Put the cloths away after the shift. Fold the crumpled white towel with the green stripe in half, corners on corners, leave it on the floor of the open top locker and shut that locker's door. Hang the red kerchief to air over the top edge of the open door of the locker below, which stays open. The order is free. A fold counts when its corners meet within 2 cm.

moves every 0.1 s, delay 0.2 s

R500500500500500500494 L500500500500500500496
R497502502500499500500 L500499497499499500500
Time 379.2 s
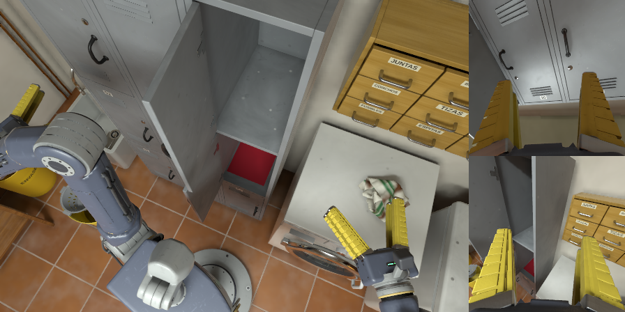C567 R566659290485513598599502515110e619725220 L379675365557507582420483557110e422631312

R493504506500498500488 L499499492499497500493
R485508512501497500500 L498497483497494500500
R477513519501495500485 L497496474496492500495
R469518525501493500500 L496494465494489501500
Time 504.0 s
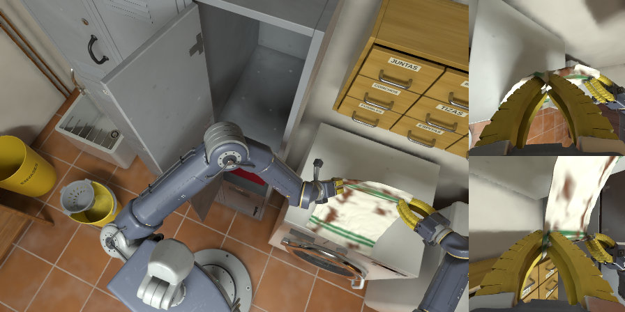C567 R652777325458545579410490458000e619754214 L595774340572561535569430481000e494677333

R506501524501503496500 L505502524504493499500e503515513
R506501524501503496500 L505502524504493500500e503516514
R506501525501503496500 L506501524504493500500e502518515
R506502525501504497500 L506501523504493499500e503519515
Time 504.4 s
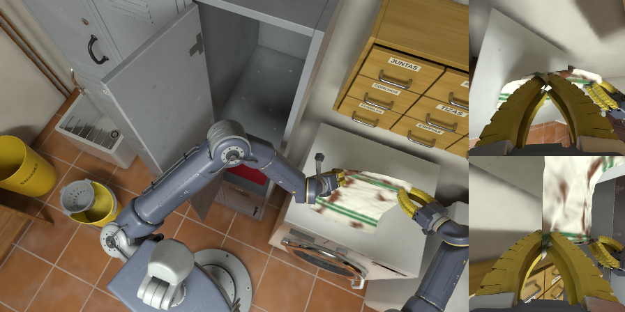C567 R655777335464546581408496461000e619754223 L598775350568558545570430484000e495683338

R506501524501504497500 L505502522504493499500e503520515
R506501522500503497500 L505502522504494499500e502520514
R505501519500502497500 L505501519504495500500e503515508
R504501516501502497500 L504501515503496500500e504509501
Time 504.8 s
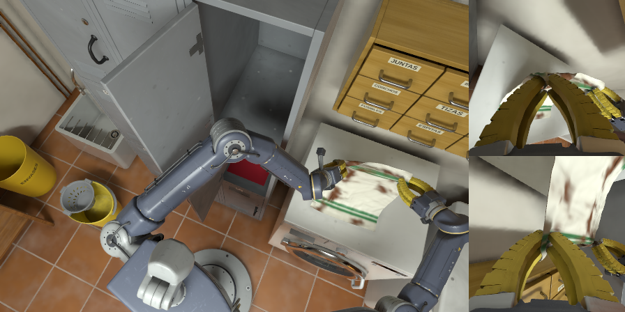C567 R657778344469546583406500465000e618754230 L600775359564555553571431487000e496689343

R503500511501502498500 L502500510502497500500
R502500507 L501500507501497499500
L500500504
hold
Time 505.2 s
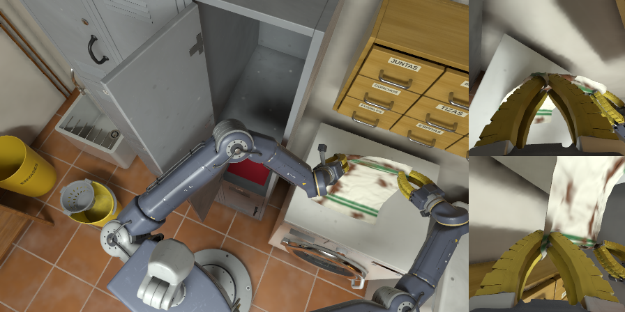C567 R659778350473547584405503468000e617754237 L602776365561553559571431488000e497694345

L500500500501500500500
hold
hold
hold
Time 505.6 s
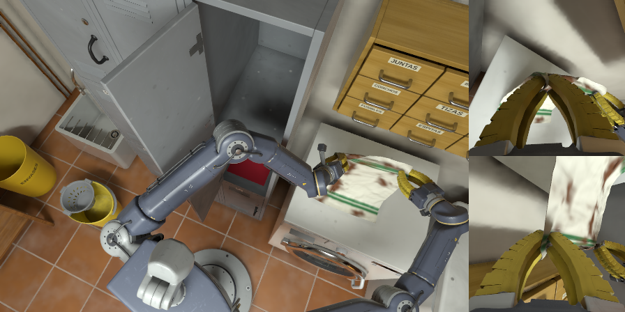C567 R659778351473547584405503468000e617754237 L602776365561552560571431488000e498694345

hold
hold
hold
hold
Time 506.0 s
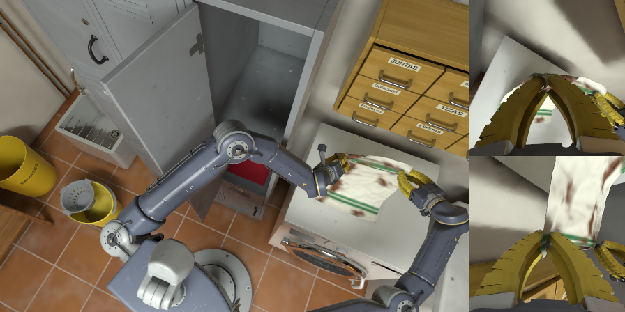C567 R659778351473547584405503468000e617754237 L602776365561552560571431488000e498694345

hold
hold
hold
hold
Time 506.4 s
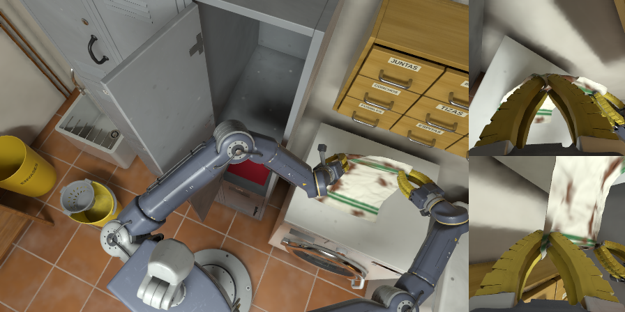C567 R659778351473547584405503468000e617754237 L602776365561552560571431488000e498694345

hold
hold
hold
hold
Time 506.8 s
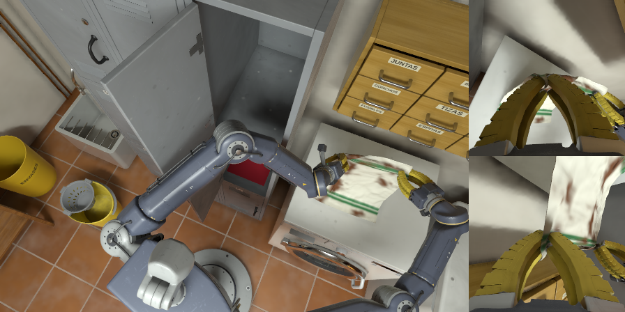C567 R659778351473547584405503468000e617754237 L602776365561552560571431488000e498694345

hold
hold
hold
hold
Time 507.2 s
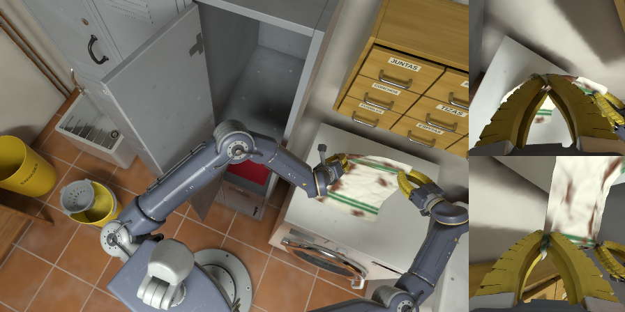C567 R659778351473547584405503468000e617754237 L602776365561552560571431488000e498694345

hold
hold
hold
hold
